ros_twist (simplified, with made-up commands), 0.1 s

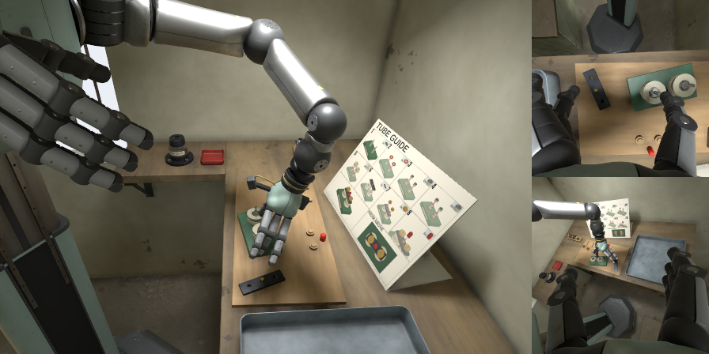R 439 -46 572, 35 71 -61, 82 -55 -17, 126, tips 0 -75 145, 23 74 147, 0 74 147, -23 74 147. L 413 303 133, -37 -21 -90, -46 89 -2, 120, tips 0 70 145, 23 -102 129, 0 -68 147, -23 -102 129. Base. Camera 707 -227 695, -40 73 -56, 87 49 3

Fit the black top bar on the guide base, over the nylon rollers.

right_twist: {linear: {x: 0.002, y: -0.005, z: -0.001}, angular: {x: 0.00, y: 0.00, z: 0.00}}
right_gripper: {position: 0.126}
right_thumb: {thumb_x: 0.000, thumb_y: 0.000, thumb_z: 0.000}
right_index: {index_x: 0.000, index_y: 0.000, index_z: 0.000}
right_middle: {middle_x: 0.000, middle_y: 0.000, middle_z: 0.000}
right_ring: {ring_x: 0.000, ring_y: 0.000, ring_z: 0.000}
left_twist: {linear: {x: 0.020, y: -0.028, z: -0.032}, angular: {x: 0.14, y: -0.23, z: -1.18}}
left_gripper: {position: 0.103}
left_thumb: {thumb_x: 0.000, thumb_y: -0.026, thumb_z: -0.001}
left_index: {index_x: 0.000, index_y: 0.000, index_z: 0.000}
left_middle: {middle_x: 0.000, middle_y: 0.043, middle_z: 0.001}
left_ring: {ring_x: 0.000, ring_y: 0.000, ring_z: 0.000}
cmd_vel: {linear: {x: 0.000, y: 0.000}, angular: {z: 0.00}}
